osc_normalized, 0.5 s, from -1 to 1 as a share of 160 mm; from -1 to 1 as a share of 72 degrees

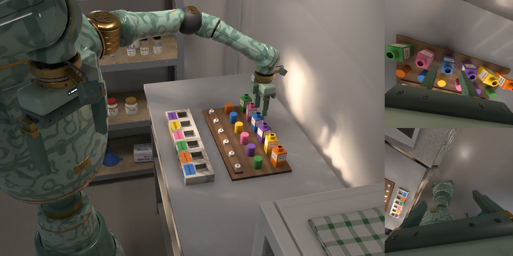R 408 -202 500, 0 0 -100, 0 -100 0, 110. L 396 633 106, 1 0 -100, 75 -66 1, 50. Base. Camera 822 -502 879, -44 68 -59, 84 54 0

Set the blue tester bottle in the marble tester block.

[0.000, 0.000, 0.000, 0.000, 0.000, 0.000, -1.00, -0.030, -0.012, -0.205, 0.000, 0.000, 0.000, 0.09, 0.000, 0.000, 0.000]
